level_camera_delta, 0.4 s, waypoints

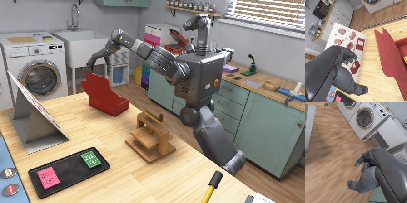R 217 603 1756, -5 100 2, -92 -5 39, 26, tips 15 19 125, 15 75 126, 6 44 74, -10 40 66, -21 39 60. L -236 430 1130, -2 100 -9, 98 0 -21, 77, tips 15 -1 125, 21 -93 126, 4 -93 125, -13 -93 122, -28 -95 107. Base. Camera 1522, 4 46 89, 100 -10 0

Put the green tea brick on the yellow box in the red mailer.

R500500500500500500501i500499500m500499500r500500500l501500499 L505565338499450500501t500500500i500500500m500499500r500500500l500500500 B500500500
